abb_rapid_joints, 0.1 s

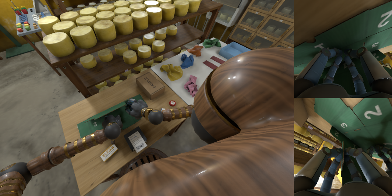R joints 90 54 -145 144 -22 -63 -11, 492 -138 119, 81 23 -54, -14 97 20, 4, tips 0 -13 178, 12 1 179, 0 11 178, -12 -2 178. L joints 42 52 -124 128 4 -96 25, 489 24 26, 59 -1 -81, -27 94 -21, 17, tips 0 19 179, 15 0 178, 0 -17 179, -18 0 179. Torso joints 379. Base. Camera 91 -38 820, 46 -29 -84, -53 -85 0
T_ROB_R: MoveAbsJ [90.3,54.3,-145.1,143.7,-21.9,-63.2,-11.2], vmax, fine, tool0;
T_ROB_R: g_MoveTo 3.6;
T_ROB_R: Set_thumb [0.0,-12.6,178.0];
T_ROB_R: Set_index [11.6,0.8,179.2];
T_ROB_R: Set_middle [0.2,10.6,178.1];
T_ROB_R: Set_ring [-11.8,-2.1,178.0];
T_ROB_L: MoveAbsJ [41.9,51.6,-124.4,128.5,4.5,-96.0,25.0], vmax, fine, tool0;
T_ROB_L: g_MoveTo 17.2;
T_ROB_L: Set_thumb [0.0,19.3,179.3];
T_ROB_L: Set_index [15.0,-0.1,177.5];
T_ROB_L: Set_middle [0.0,-17.5,179.1];
T_ROB_L: Set_ring [-18.3,-0.1,178.6];
Set_torso [378.7];
Set_base [0.0,0.0,0.0];

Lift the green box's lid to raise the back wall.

T_ROB_R: MoveAbsJ [86.4,56.3,-140.1,144.4,-15.0,-64.2,-9.5], vmax, fine, tool0;
T_ROB_R: g_MoveTo 0.0;
T_ROB_R: Set_thumb [1.0,-4.7,173.8];
T_ROB_R: Set_index [-5.5,-3.7,168.6];
T_ROB_R: Set_middle [0.0,-2.5,170.3];
T_ROB_R: Set_ring [-0.7,5.9,171.9];
T_ROB_L: MoveAbsJ [41.8,51.4,-125.2,127.3,3.9,-95.1,25.3], vmax, fine, tool0;
T_ROB_L: g_MoveTo 16.6;
T_ROB_L: Set_thumb [0.0,19.2,179.5];
T_ROB_L: Set_index [65.6,3.7,189.6];
T_ROB_L: Set_middle [0.0,-18.2,179.4];
T_ROB_L: Set_ring [-17.7,-0.2,178.8];
Set_torso [377.6];
Set_base [0.0,0.1,0.0];
